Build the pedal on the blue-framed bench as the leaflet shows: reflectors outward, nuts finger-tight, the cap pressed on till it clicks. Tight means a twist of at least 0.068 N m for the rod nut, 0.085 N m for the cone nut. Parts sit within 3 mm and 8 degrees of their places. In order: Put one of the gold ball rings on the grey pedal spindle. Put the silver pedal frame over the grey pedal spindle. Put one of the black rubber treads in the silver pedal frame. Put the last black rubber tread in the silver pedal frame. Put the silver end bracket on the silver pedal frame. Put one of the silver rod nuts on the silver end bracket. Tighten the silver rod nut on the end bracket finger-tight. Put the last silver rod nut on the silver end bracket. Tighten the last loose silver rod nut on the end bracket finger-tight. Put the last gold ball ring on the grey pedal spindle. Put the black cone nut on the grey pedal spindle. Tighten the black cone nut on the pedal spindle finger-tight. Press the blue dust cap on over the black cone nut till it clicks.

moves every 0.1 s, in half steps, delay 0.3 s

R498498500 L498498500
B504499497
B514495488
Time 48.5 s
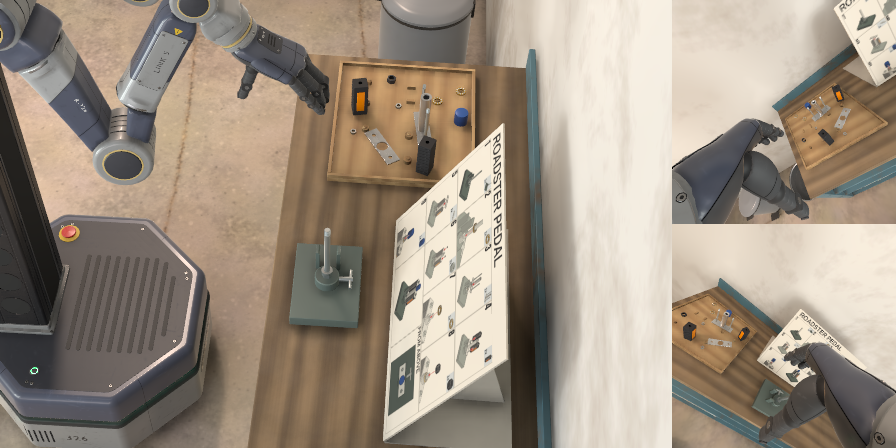C552 R484805546500600500600500495096t515488623i521606624m504606625r487607622l472604602e424821533 L492819628500600500400500505096t515512623i521394624m504394625r487393622l472396602e418827640

B526489477
B536485469
B543482463
R504504494 L504502494 B546481461
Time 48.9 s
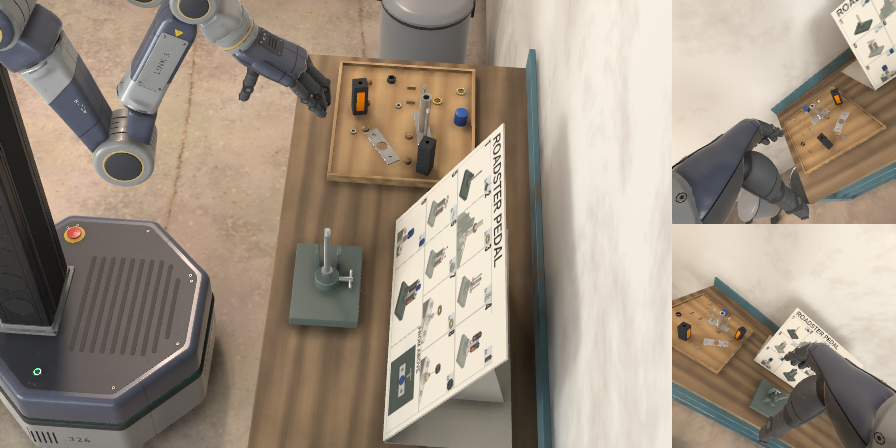C552 R486804542500600500600500492096t515488623i521606624m504606625r487607622l472604602e426821531 L495818624500600499400500508096t515512623i521394624m504394625r487393622l472396602e421826639

B543482463
B536485469
B525490478
B513495488
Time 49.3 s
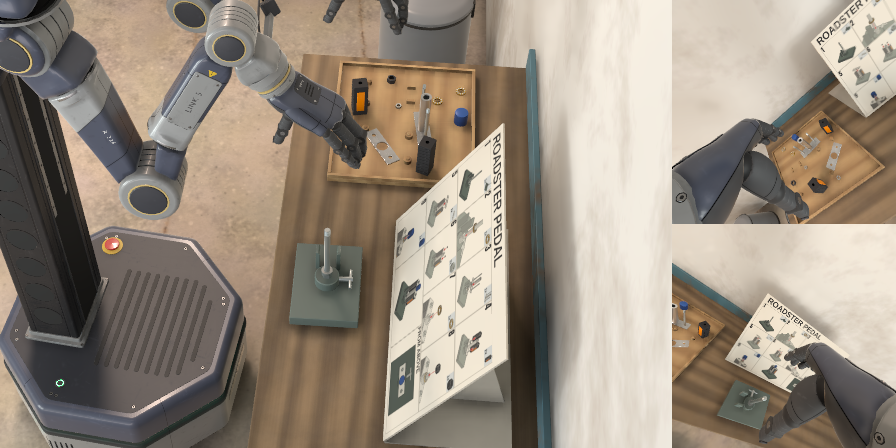C552 R500806518499600500598501481096t515488623i521606624m504606625r487607622l472604602e436821516 L519819598499600500402499519096t515512623i521394624m504394625r487393622l472396602e444826624

hold
hold
hold
hold
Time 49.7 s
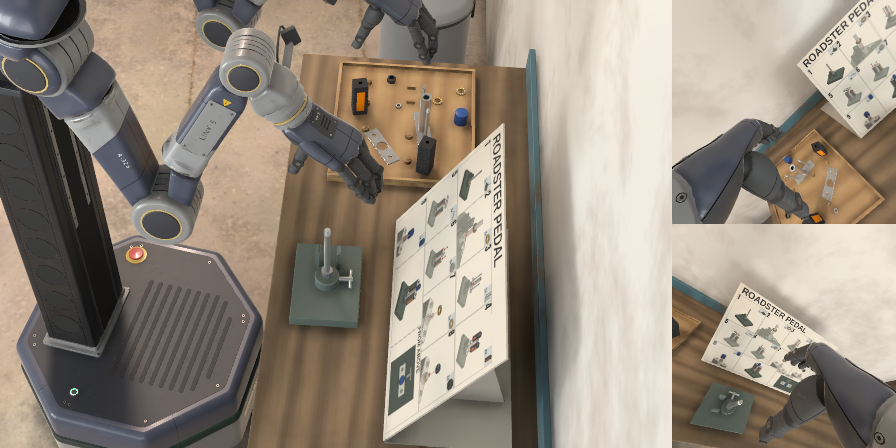C552 R503806507500600500597500475096t515488623i521606624m504606625r487607622l472604602e442821506 L527819585500600500403500525096t515512623i521394624m504394625r487393622l472396602e457827613

hold
hold
hold
hold
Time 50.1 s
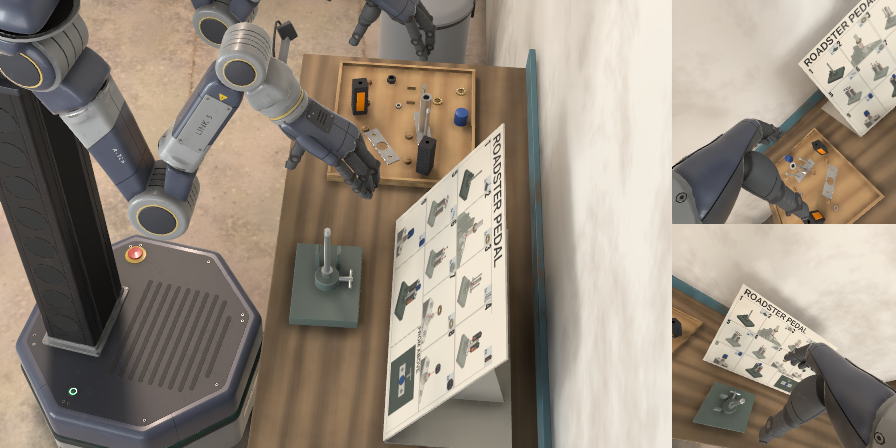C552 R503805508500600500597500476096t515488623i521606624m504606625r487607622l472604602e442821506 L527819586500600500403500525096t515512623i521394624m504394625r487393622l472396602e457826613

hold
hold
Lm500502500
Li498500500m500519499r500511501l500502501
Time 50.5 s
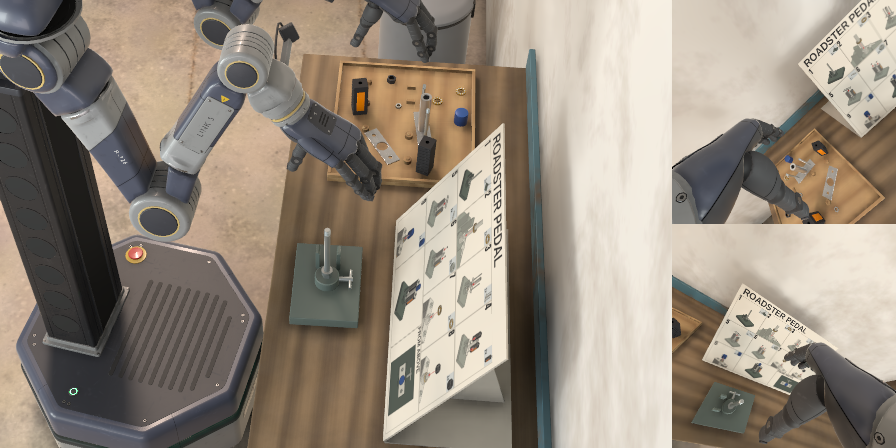C552 R503805507500600500597500476096t515488623i521606624m504606625r487607622l472604602e442821506 L527819586500600500403500525096t515512623i521394624m504394625r487393622l472396602e457826613

Li496500500m500544485r500542494l502524507
Li495500500m501555462r502563467l506554496
Lm502541456r503551448l507561468
Li498500500m502517469r502523457l505538455
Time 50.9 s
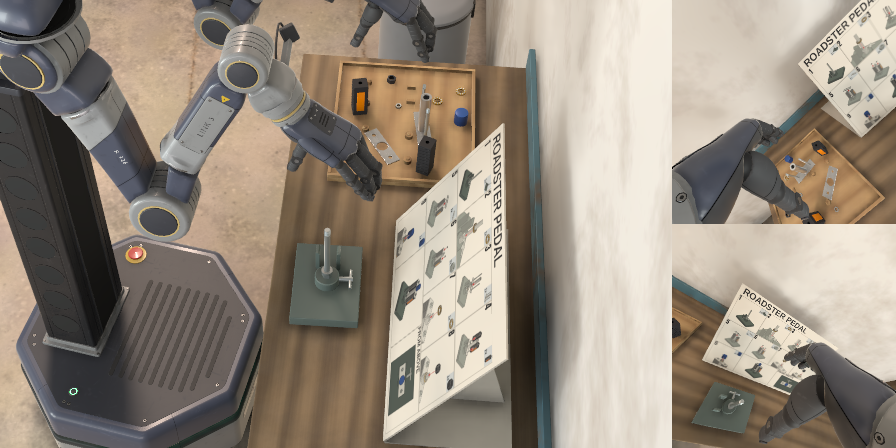C552 R504805507500600500597500476096t515488623i521606624m504606625r487607622l472604602e442821506 L527819586500600500403500525091t515512623i519394624m504417622r487410622l472403605e457826613

Lm501504488l501511465
Lm500501494l500500486
Lt500499500i500501500m500500496r500499495l500499494
R493498482500506500500 L504506508500494500500t500491501i500509501
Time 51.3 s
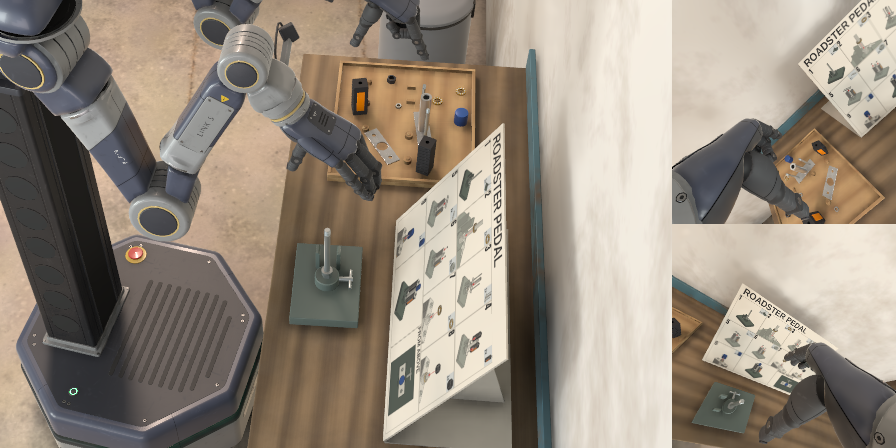C552 R503805507500600500597500476096t515488623i521606624m504606625r487607622l472604602e442821506 L527819586500600500403500525071t515512623i516395624m506456579r490461572l479462570e457826613

R483498453500514500500 L513518517498482500500t500487501i500511501
R476500425500522500500 L521530523498472500500t500486499i500515495m500500499
R471500411500528500500 L526536529498468498500t500488493i500514489
R469498408500530500500 L528538531498466498500t500487486i500514483
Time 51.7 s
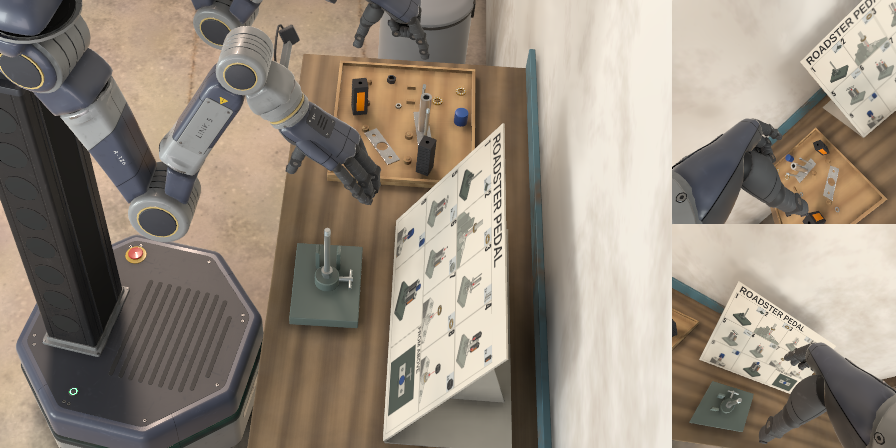C552 R502805502500600500596500471096t515488623i521606624m504606625r487607622l472604602e441821505 L528821588499600499402500519059t515504624i516403625m506456575r490460566l478461560e456827614

R465498408500530500500 L528538533498464498500t501489485i501511488
R459498410498530500500 L528536533498464498500t501488489i501510494
R453500412498530500500 L528538533498464498500t501491496i501503500
R449500415500528500500 L528538531498466498500t500493497i501504498m500500499r500500499l501500498
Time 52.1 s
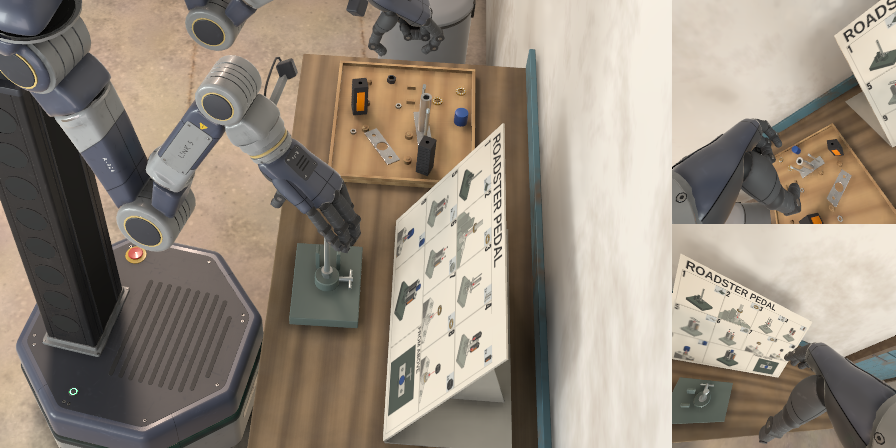C552 R496805485500600501588500453096t515488623i521606624m504606625r487607622l472604602e439822502 L534828594500600498400500496035t516488614i516421611m506456574r490460566l478461560e453828614

R445498417500528500500 L528538531498466498500t500497499i500504500m500500501r501500500l501500500
R440498421498530500500 L530538532498464498500m500500501r501500500
R436498425498530500500 L530538532498464498500r500500501
R432498430498530500500 L528538531498466498500t500498500i500501500r499500500
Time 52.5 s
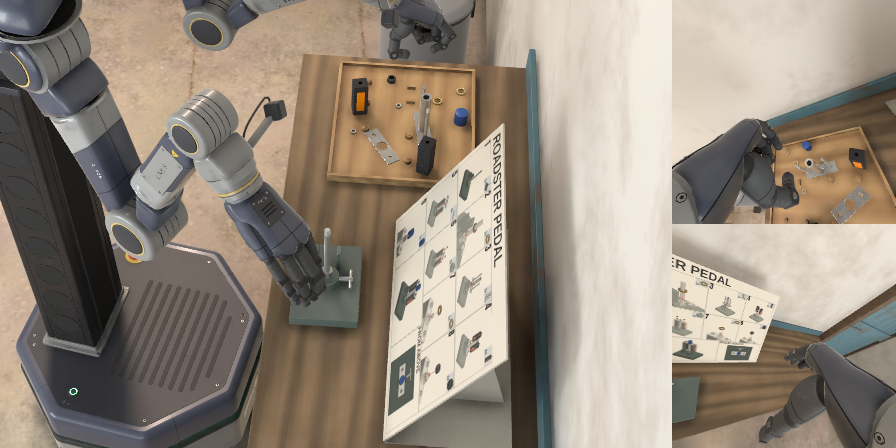C552 R486805465500600501575501434096t515488623i521606624m504606625r487607622l472604602e436822498 L541837600501600496405500469020t517478607i517428607m506456574r490460566l479461559e452828615

R426500434500530500500 L528538531498466498500t501492498i502509496m500500498r499500498l500500498
R422500438500530500500 L528536533500464498500t500498500i500501500m500500499r500500499l500500499
R423498440498530502500 L528538533500464498500t501496499i501504499m500500498r500500499l500500499
R429498448498526502500 L528538531498466496500t500503501i499496502m500500501r500500501l500500501
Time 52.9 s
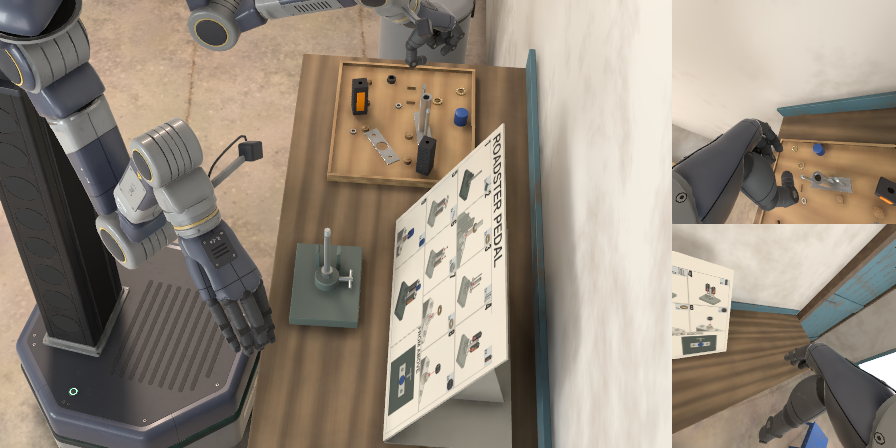C552 R470805446500600500556500417096t515488623i521606624m504606625r487607622l472604602e432822493 L549847608504600495419500442015t517475606i517433607m506456574r490460566l479461560e455827613

R442498457500520500500 L528538533498466496500
R461498474500514500500 L528538533500464498500
R483498491 L528540531500464498500t500501500
L528544531498466496500
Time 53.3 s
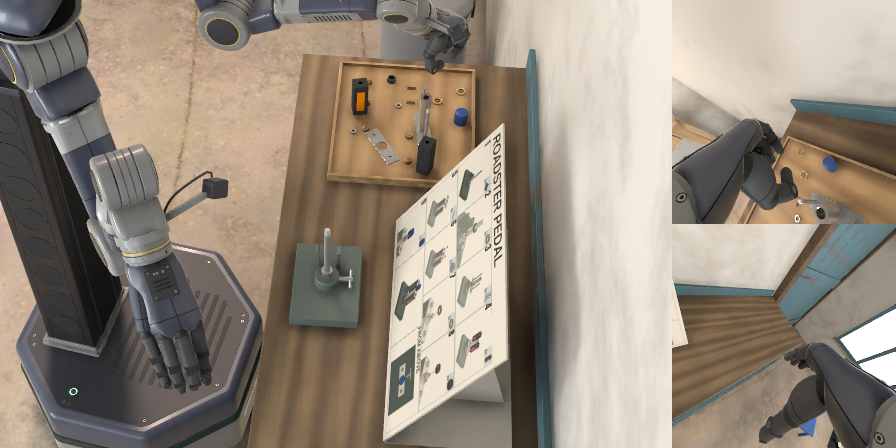C552 R454805434500600500538500408096t515488623i521606624m504606625r487607622l472604602e429821490 L555856615506600495438500422014t517474606i517433608m506456574r490460566l479461559e460825612

L526548531498466496500
L517552523500472498500
L507556510500482498500
L500542502500492498500
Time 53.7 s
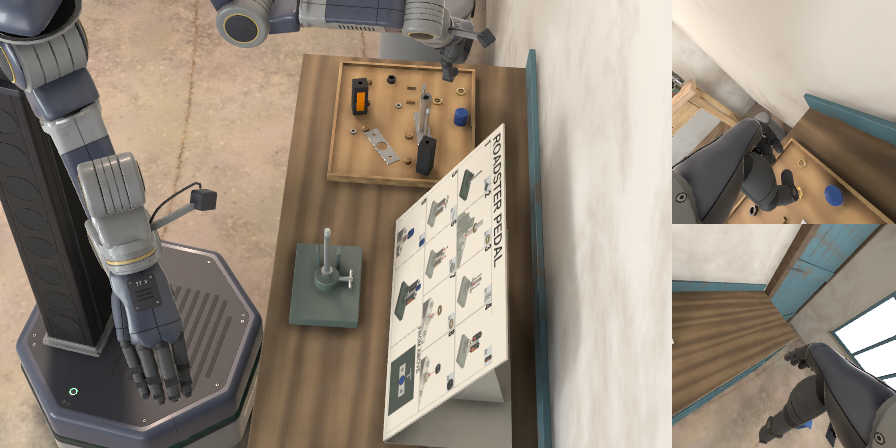C552 R452805433500600500536500407096t515488623i521606624m504606625r487607622l472604602e429821489 L562866622509600496461500408016t517475606i517432608m506456574r490460566l479461560e468821610

L498516500
L496502500500500500500
hold
L498498502
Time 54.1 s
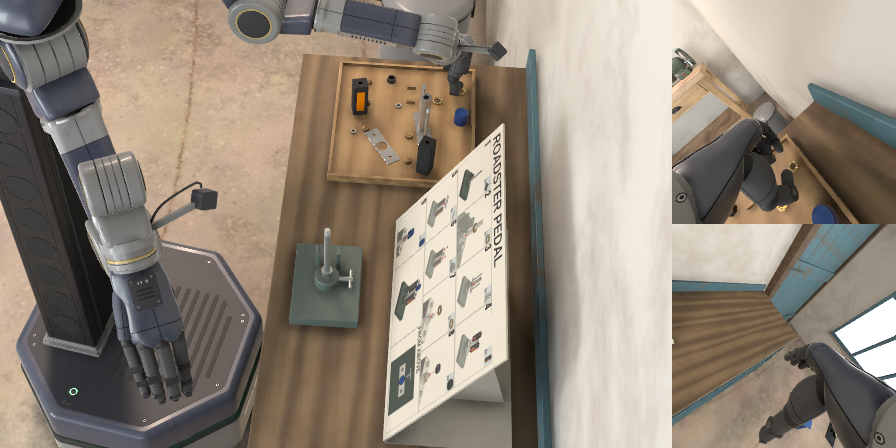C552 R453805433500600500536500407096t515488623i521606624m504606625r487607622l472604602e429821489 L563875623510599497469500405016t517475606i517432608m506456574r490460566l479461560e471819610

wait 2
L498496502
R496498502
hold
R498498502 L498500502
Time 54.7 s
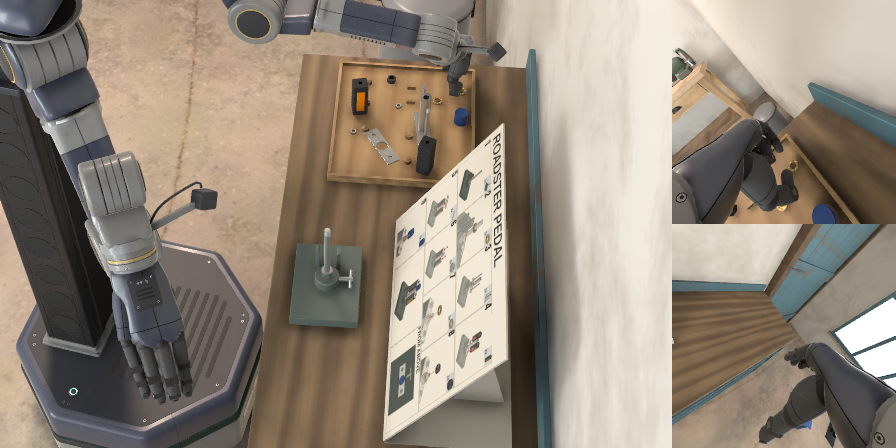C552 R453805433500600500536500407096t515488623i521606624m504606625r487607622l472604602e429821489 L563875623510599497469500405016t517475606i517432608m506456574r490460566l479461560e471819610

hold
L498502502
L500518502
L500534502
L500532500
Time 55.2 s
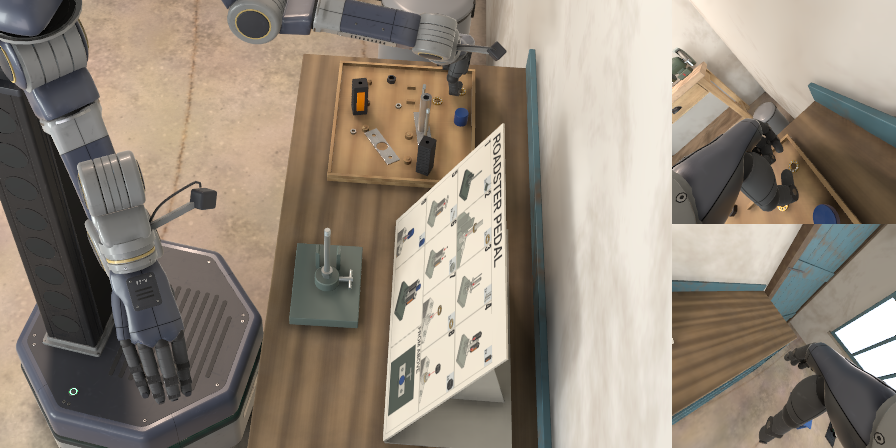C552 R452805433500600500536500407096t515488623i521606624m504606625r487607622l472604602e429821489 L563875623510599497469500405016t517475606i517432608m506456574r490460566l479461560e471820610

L498522500498500500500
L498510502
hold
hold
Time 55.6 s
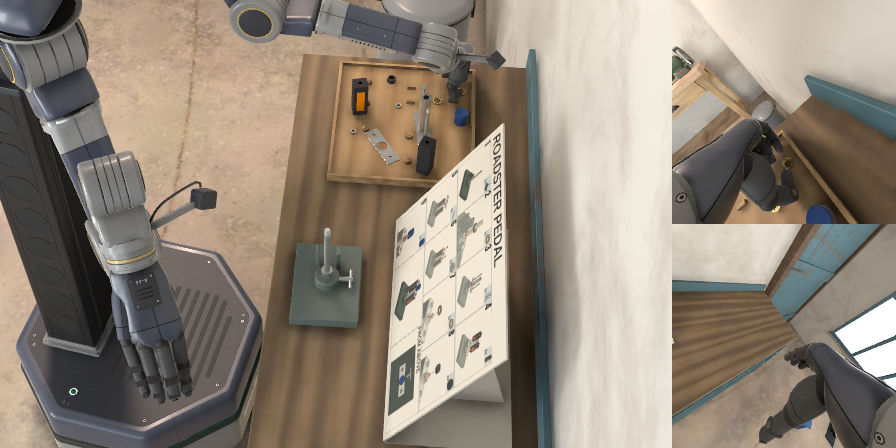C552 R452805433500600500536500407096t515488623i521606624m504606625r487607622l472604602e429821489 L563881623510599497469500405016t517475606i517432608m506456574r490460566l479461560e472819610

Li500501499
Lt501495500i501505500
hold
Li500505500
Lt500498500i500505500
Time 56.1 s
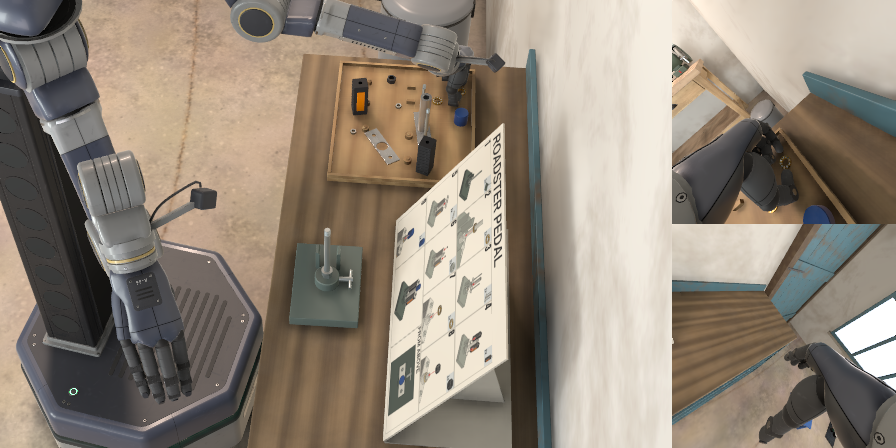C552 R452805433500600500536500407096t515488623i521606624m504606625r487607622l472604602e429821489 L563882623510599496469500405015t517475606i517432608m506456574r490460566l479461560e472819610

Li501505500
Lt500498500i501505500
Lt500500499i500502499
Lt500497498i500503497m500500498r500500498l500500498
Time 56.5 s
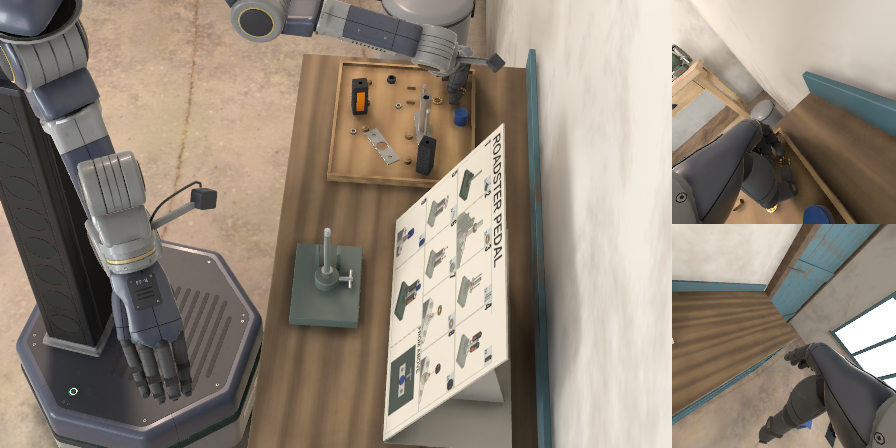C552 R452805433500600500536500407096t515488623i521606624m504606625r487607622l472604602e429821489 L563882623510599496469500405007t518470606i518438608m506456574r490460566l479461560e472819610

Lm500500497r500500497
Lt500495499i501505499m500500497l501500497
Li501506498m500500497r500500497
Lt500495498i501507497m500500497l501499498
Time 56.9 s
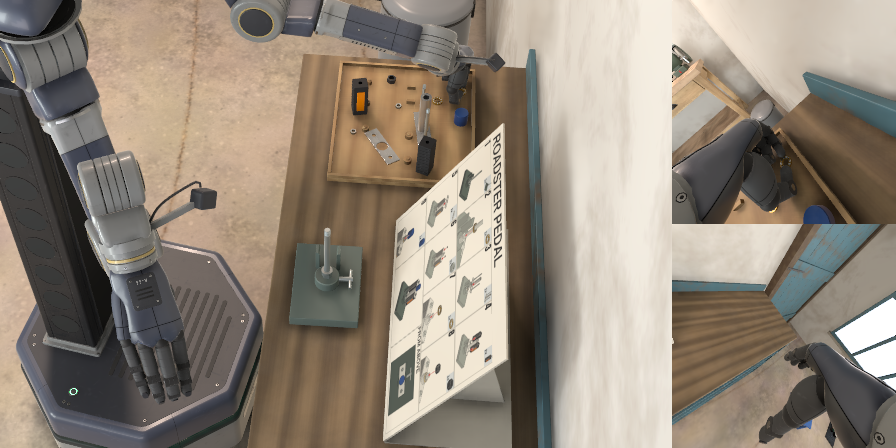C552 R452805433500600500536500407096t515488623i521606624m504606625r487607622l472604602e429821489 L563882623510599496469500405006t518469606i518440608m506456573r490460565l478461559e472819610

Lm500500497r500499498l500499498
Lt501494497i502508496m500500497r500499498l500499498
L498486502
L498464502t501493496i502509495m500500497r500499498l500499498
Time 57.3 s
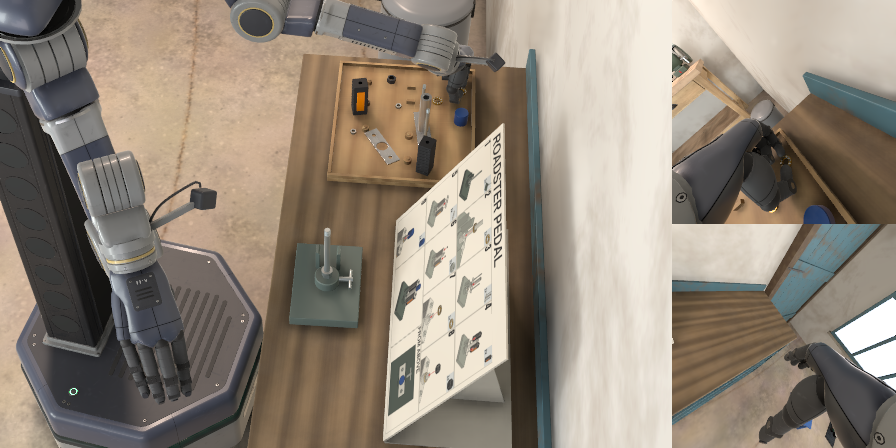C552 R452805433500600500536500407096t515488623i521606624m504606625r487607622l472604602e429821489 L563882623510599496469500405005t518469607i518440608m506456569r490460562l479460556e472819610

L498462500
Lt500491496i501510495m500499498r500499498l500499498
L498496502
Lt501491495m500499498r500499498l500499498
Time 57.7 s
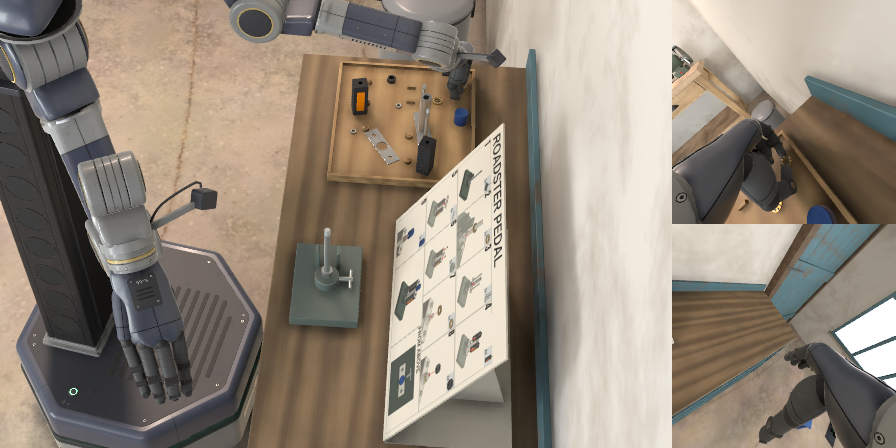C552 R453805433500600500536500407096t515488623i521606624m504606625r487607622l472604602e429821489 L563878623510599496469499405005t518469607i519440608m506456566r490459560l479459554e471819610

hold
L498478502
L498448500500504500500
L496424494500510500500
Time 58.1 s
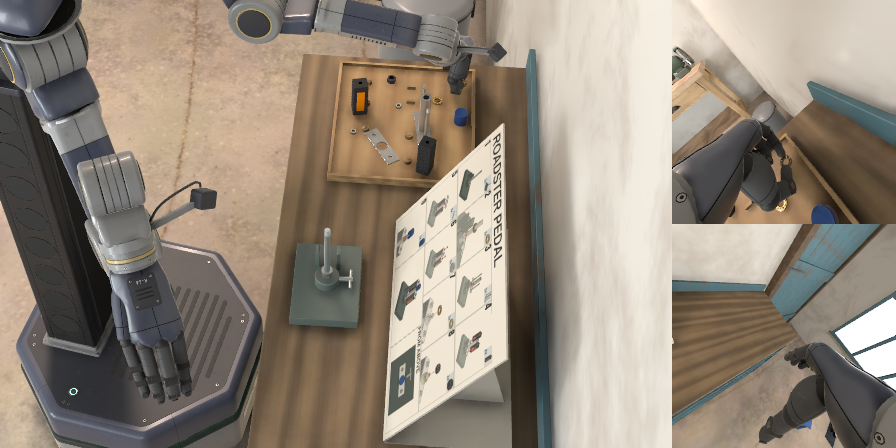C552 R452805433500600500536500407096t515488623i521606624m504606625r487607622l472604602e429821489 L563876623510599496469499405006t518468607i518440608m506455564r490458557l478458551e471819610

L489412487500516500500
L478418467500522500500
L467438444500530500500
L460460428500534500500
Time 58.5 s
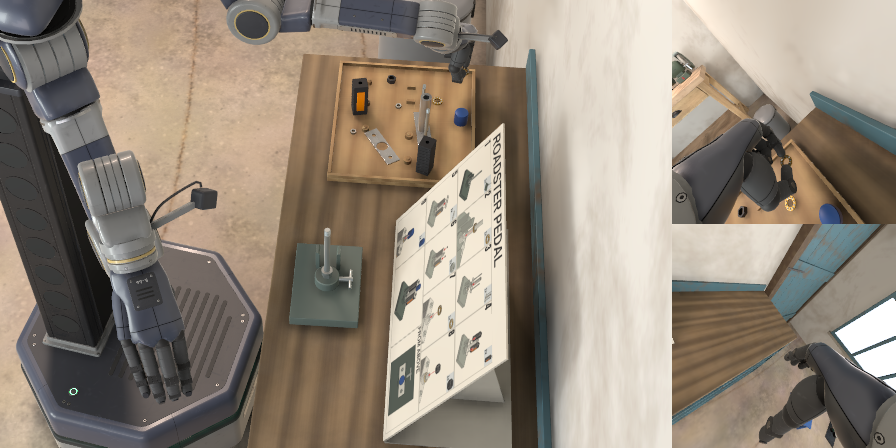C552 R452805433500600500536500407096t515488623i521606624m504606625r487607622l472604602e429821489 L563863622510599496464500407006t518468607i518440609m506455563r490457557l478458551e469820610

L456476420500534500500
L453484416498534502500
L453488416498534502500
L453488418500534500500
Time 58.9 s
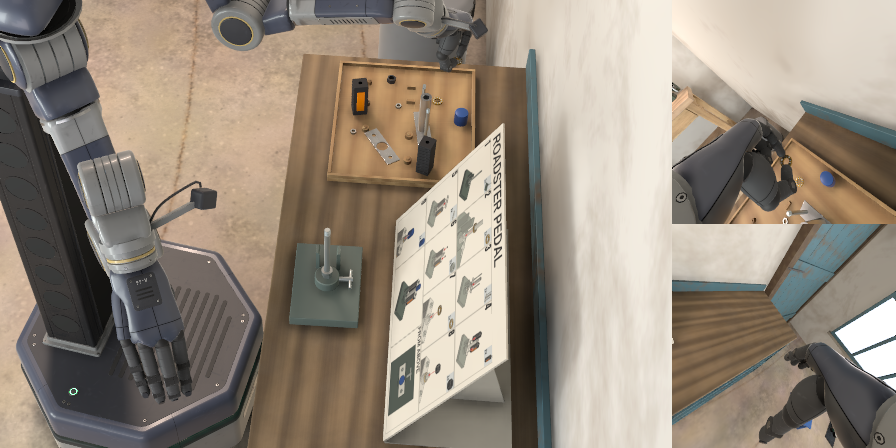C552 R452805433500600500536500407096t515488623i521606624m504606625r487607622l472604602e429821489 L557852611509599494446500416006t518468607i518440609m506455563r490457557l478458551e463823609

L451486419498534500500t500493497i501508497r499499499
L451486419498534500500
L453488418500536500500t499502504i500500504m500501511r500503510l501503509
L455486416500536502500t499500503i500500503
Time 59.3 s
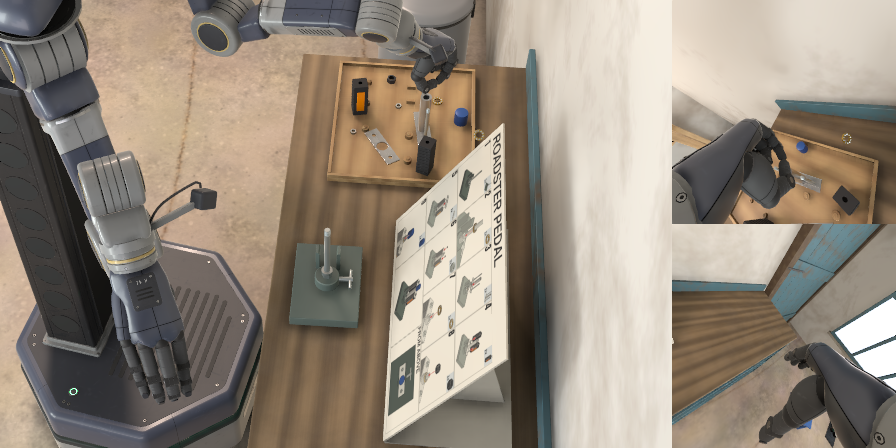C552 R452805433500600500536500407096t515488623i521606624m504606625r487607622l472604602e429821489 L545848589507599492424500435000t519461603i520448604m506455563r490457557l478458551e454827609

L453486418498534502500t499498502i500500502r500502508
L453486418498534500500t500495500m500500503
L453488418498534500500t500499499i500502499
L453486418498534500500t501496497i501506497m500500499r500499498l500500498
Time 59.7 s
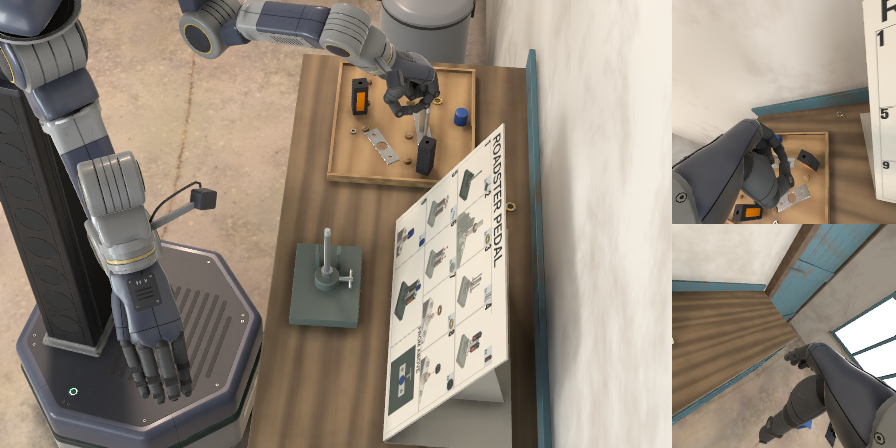C552 R452805433500600500536500407096t515488623i521606624m504606625r487607622l472604602e429821489 L535845570504599490409499458000t518462606i520448608m506457573r490460565l479461559e451827608

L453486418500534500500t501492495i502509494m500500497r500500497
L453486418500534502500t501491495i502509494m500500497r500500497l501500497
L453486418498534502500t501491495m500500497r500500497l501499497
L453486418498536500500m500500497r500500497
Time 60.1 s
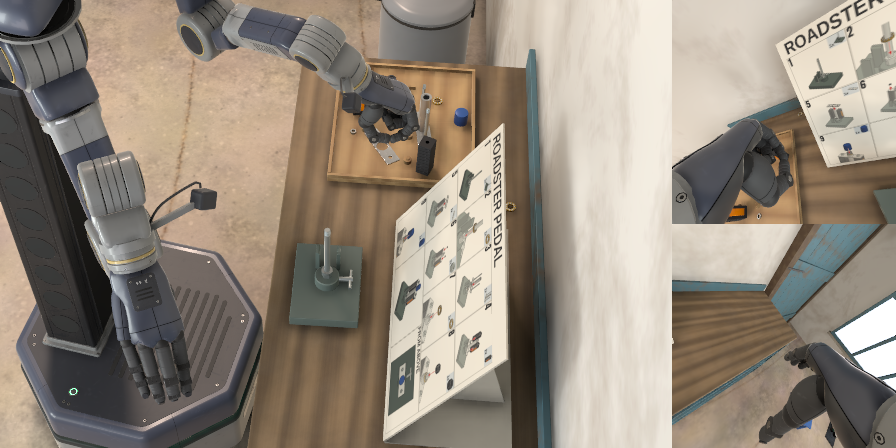C552 R452805433500600500536500407096t515488623i521606624m504606625r487607622l472604602e429821489 L526843554502599489402499480000t518460606i519449608m506457574r490460566l479461559e451827607

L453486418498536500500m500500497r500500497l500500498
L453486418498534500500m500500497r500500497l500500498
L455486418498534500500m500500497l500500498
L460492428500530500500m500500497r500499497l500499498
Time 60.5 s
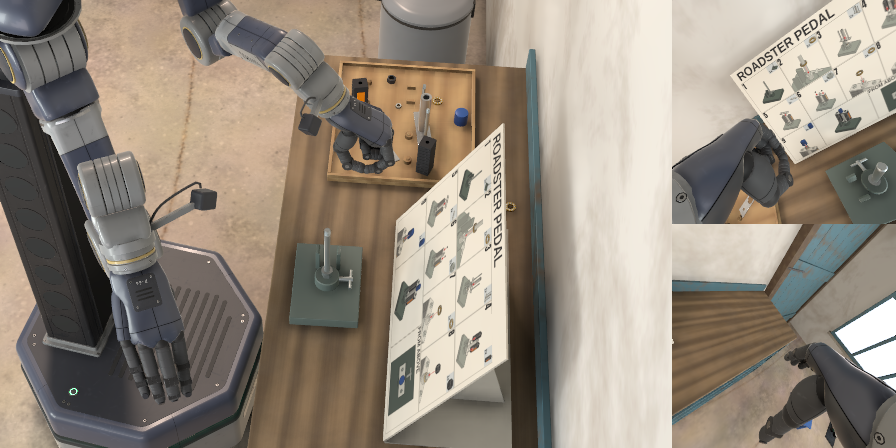C552 R452805433500600500536500407096t515488623i521606624m504606625r487607622l472604602e429821489 L515840535498599489400499507000t518460606i519450607m507456570r490460562l479460556e453826602

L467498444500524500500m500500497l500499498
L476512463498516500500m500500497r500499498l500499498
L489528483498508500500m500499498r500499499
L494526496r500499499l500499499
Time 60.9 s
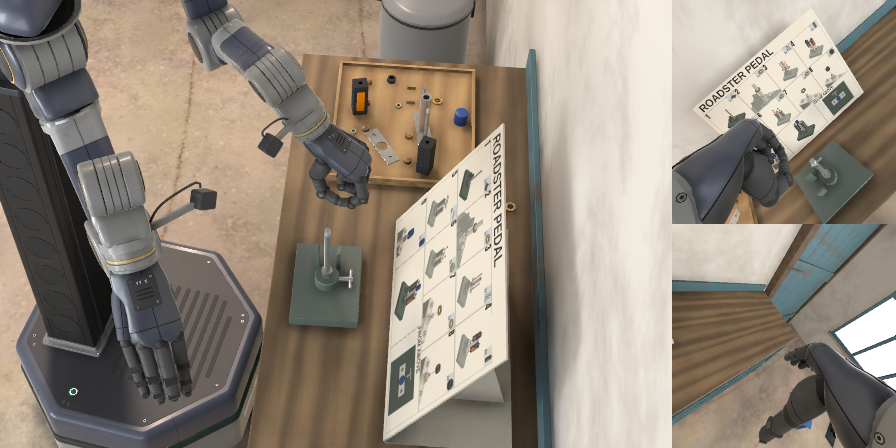C552 R452805433500600500536500407096t515488623i521606624m504606625r487607622l472604602e429821489 L506838517495599490405499532000t518460606i519450607m507456566r490460559l479460553e456823595

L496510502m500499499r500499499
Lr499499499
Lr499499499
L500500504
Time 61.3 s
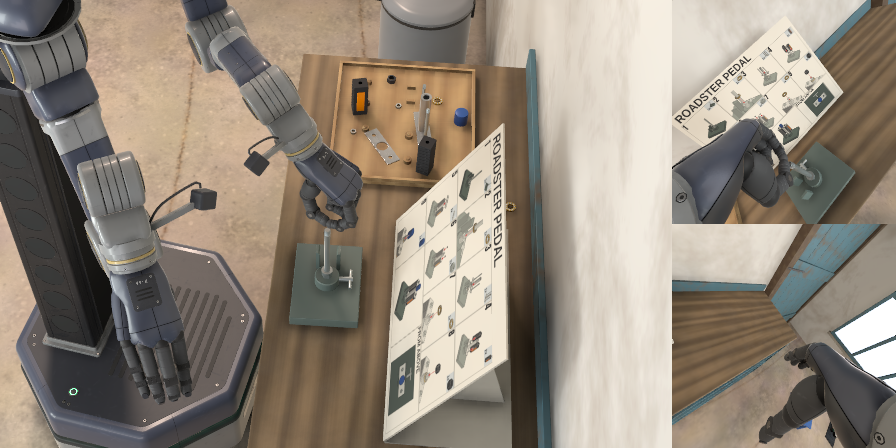C552 R452805433500600500536500407096t515488623i521606624m504606625r487607622l472604602e429821489 L502842511494599490408498539000t518460606i519450607m507455563r490458556l478458551e455823595

L509502522t501493496i501505496m500500501r500500501l500501501
L523506551t500502499i499495499m500502504r501502503
L532510576500498500500t499512500i498485500m500503507r500501505l501503505
L539512590t500514502i498483501m499501510r500501508l501502505
L543512594500498500500t499512503r500501507
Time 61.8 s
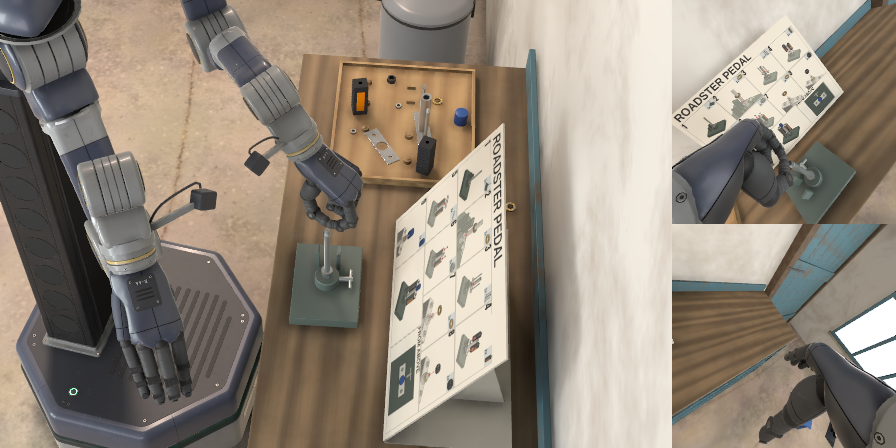C552 R452805433500600500536500407096t515488623i521606624m504606625r487607622l472604602e429821489 L504843514494599490408499539000t518460606i519450607m507455563r490458556l478458551e454824598

L543514596500498500500t500506500
L543514596500498500500t500502499r500500502l500500502
L543512596500496498500
L543512596
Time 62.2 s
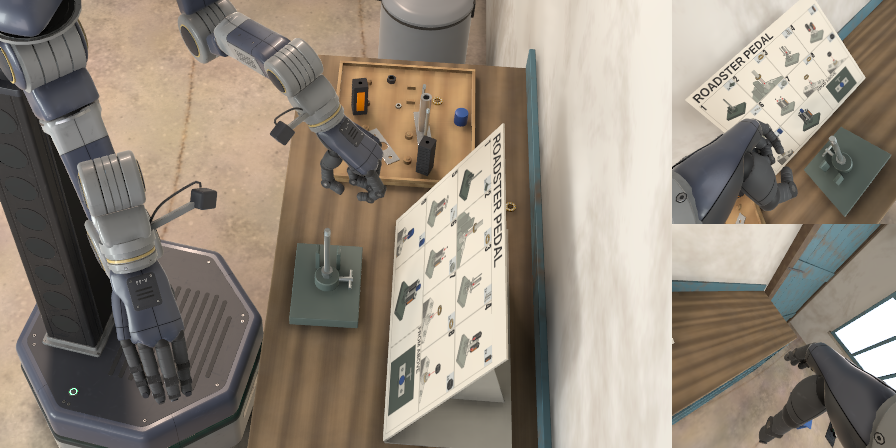C552 R452805433500600500536500407096t515488623i521606624m504606625r487607622l472604602e429821489 L513846534494599490407499538014t517473608i517432608m506457573r490460565l478461557e449828608

L543514596500498500500l501500502
L543514596500498500500
L543514596
L543514594502498500500
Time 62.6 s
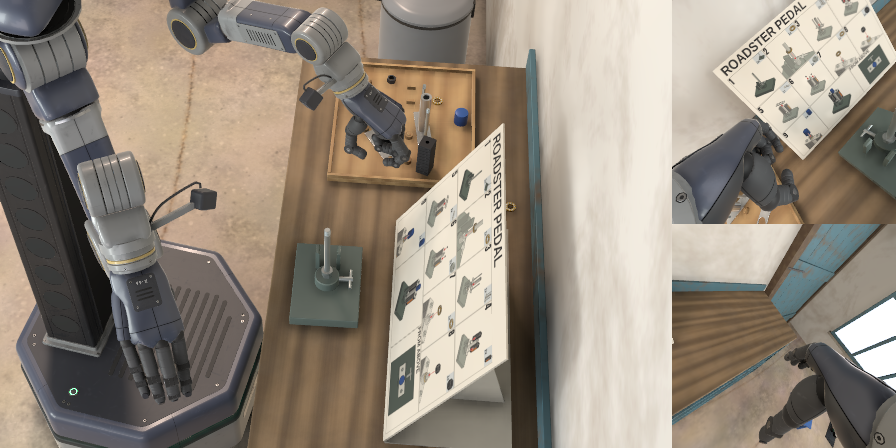C552 R452805433500600500536500407096t515488623i521606624m504606625r487607622l472604602e429821489 L522849552495599490407499536015t517475606i517432608m506457574r490460566l478461558e445830614

L543514594502496500500
L545512596
L543512596500498498500
L543512596500496498500
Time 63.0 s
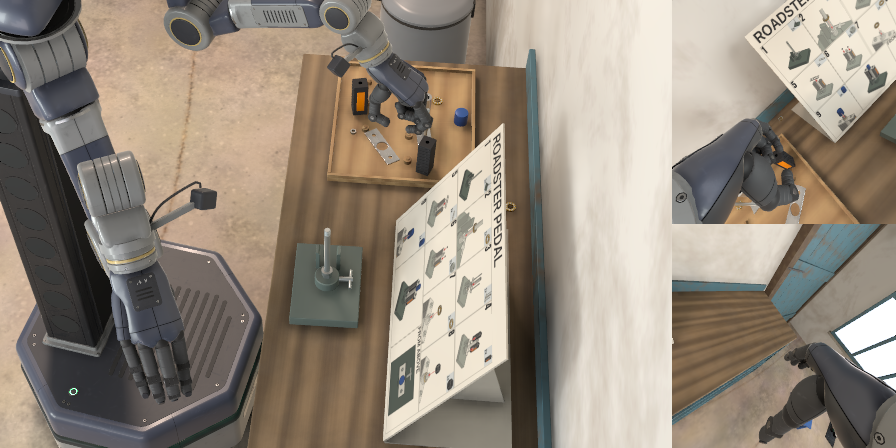C552 R452805433500600500536500407096t515488623i521606624m504606625r487607622l472604602e429821489 L533852576495599490406499535015t517475606i517432608m506457574r490460566l479461560e444830617

L543514596
L543518594500498500500
L541526592500498500500
L532546574
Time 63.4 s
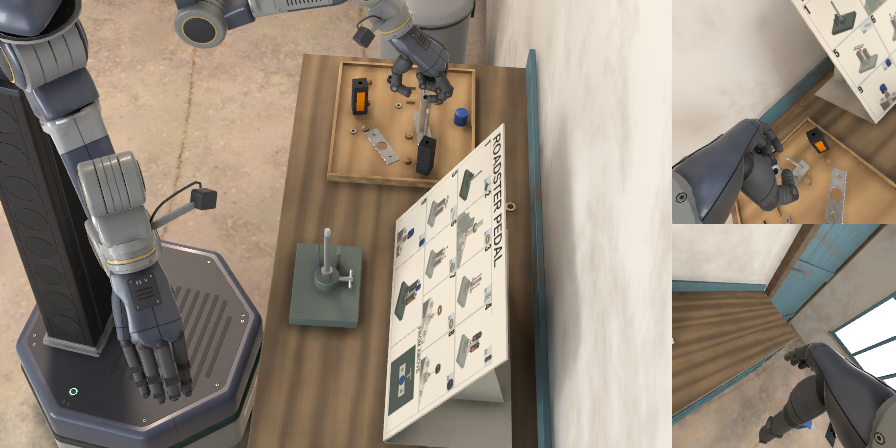C552 R452805433500600500536500407096t515488623i521606624m504606625r487607622l472604602e429821489 L543855597496599490405500532015t517475606i517432608m506457574r490460566l479461560e450829618

L521572547502498498500
L509580524
L501572510
L498548502
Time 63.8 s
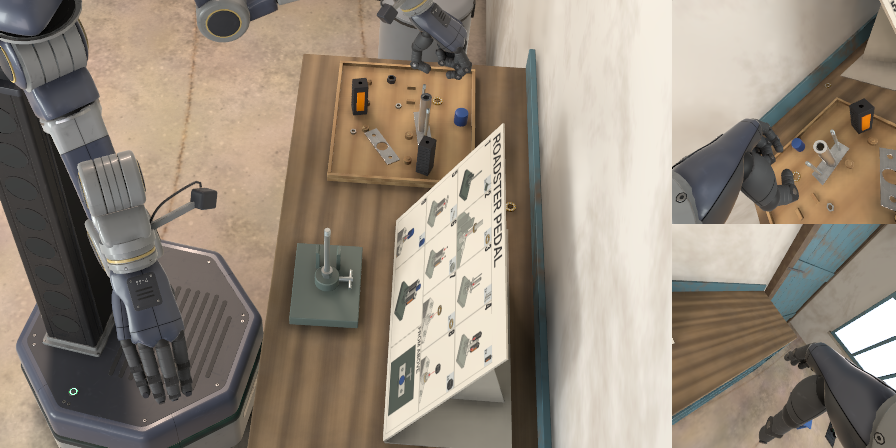C552 R452805433500600500536500407096t515488623i521606624m504606625r487607622l472604602e429821489 L552864615496599489405500531015t517475606i517432608m506457574r490460566l479461560e455828620

L498520498
hold
hold
hold
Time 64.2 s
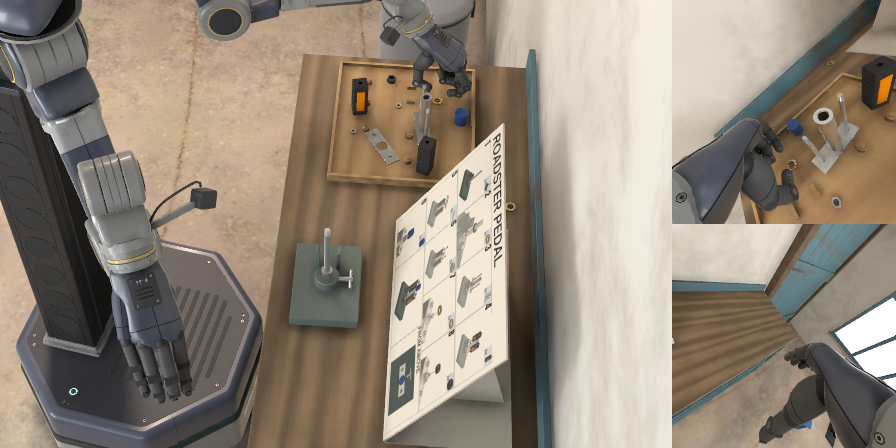C552 R452805433500600500536500407096t515488623i521606624m504606625r487607622l472604602e429821489 L553877617497599490405500531015t517475606i517432608m506457574r490460566l479461560e455828620

hold
hold
L498500500
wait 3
L498508500
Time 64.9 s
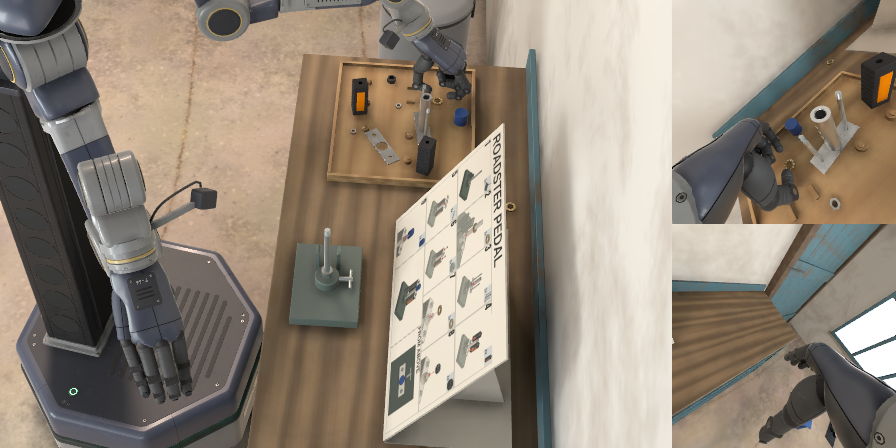C552 R452805433500600500536500407096t515488623i521606624m504606625r487607622l472604602e429821489 L553878616497599490405500531015t517475606i517432608m506457574r490460566l479461560e454828620

L498516500
L498518500
L498514502498498500500
L498506502
L498502500500500500500
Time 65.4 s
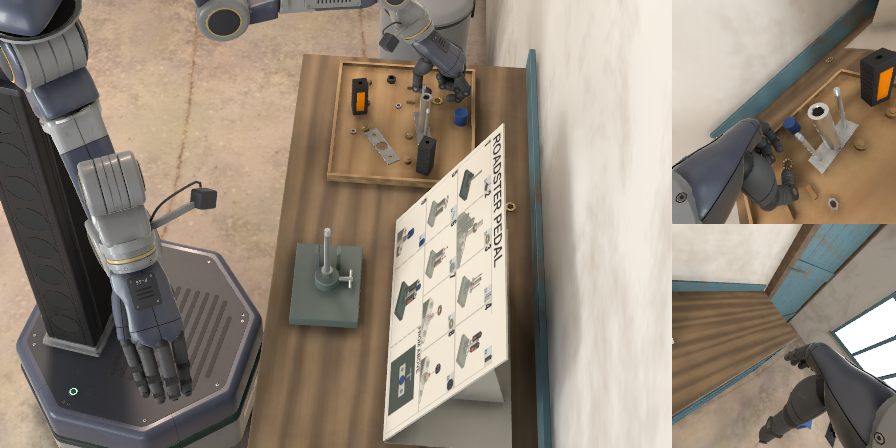C552 R452805433500600500536500407096t515488623i521606624m504606625r487607622l472604602e429821489 L553880616497599490405500531015t517475606i517432608m506457574r490460566l479461560e454828620

hold
hold
Lt500496500i500504500
Lt500495500i500505500
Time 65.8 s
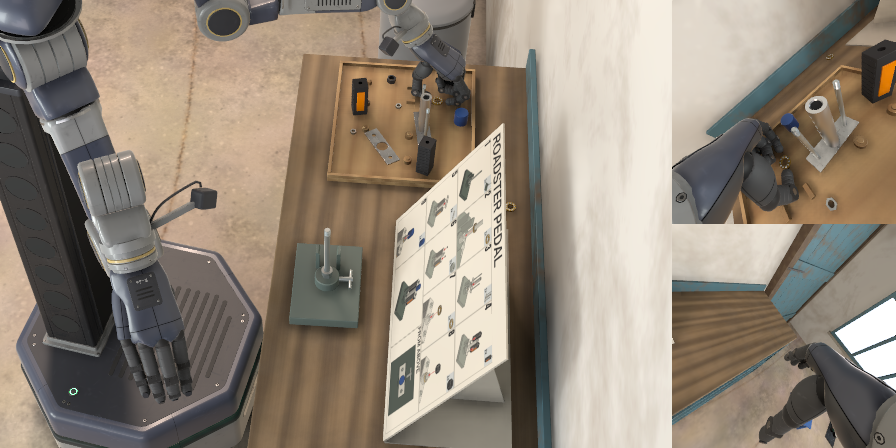C552 R452805433500600500536500407096t515488623i521606624m504606625r487607622l472604602e429821489 L553882616497599490405500530015t517475606i517432608m506457574r490460566l479461560e454828620

Li500505500
L498498502i501505500
Lt500499500i501505500
Lt500498500i501505500
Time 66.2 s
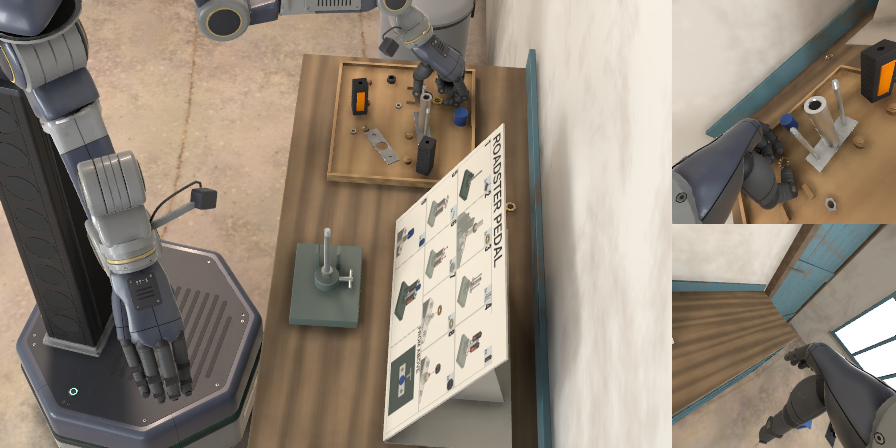C552 R452805433500600500536500407096t515488623i521606624m504606625r487607622l472604602e429821489 L553882616497599490405500530010t517471606i517435608m506457574r490460566l479461560e454828620

Li500505500
Lt500499499i500503498l500500499
Lt500497498i500503497m500500498r500500498l500500498
Lt501495498i501505497m500500497r500500497l500500497
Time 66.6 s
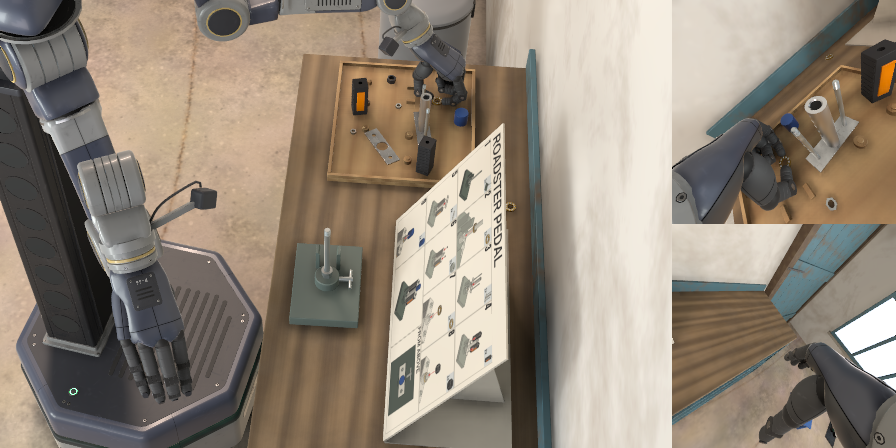C552 R452805433500600500536500407096t515488623i521606624m504606625r487607622l472604602e429821489 L553882616497599490405500530006t517469607i518440609m506457574r490460566l479461560e454828620

Li501506498r500500497
Lt500495498i501507497m500500497r500500497l501500497
Li501508497m500500497r500500497
Lt500493497i502508496m500500497r500500497l501499498
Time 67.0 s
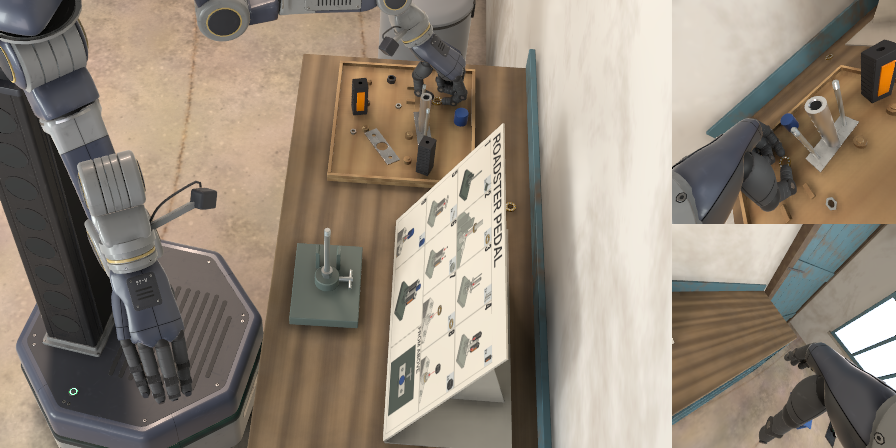C552 R452805433500600500536500407096t515488623i521606624m504606625r487607622l472604602e429821489 L553882616497599490405500530005t518469607i518439608m506457571r490460563l479461557e454828620

L498496500i502509496m500500497r500500497l500499498
L498476500t500492496i502510495m500500497l500499498
L500458500t500494497i501508496m501500497r500499498l500499498
L498468502t500495497i501506497r500499498l500499498
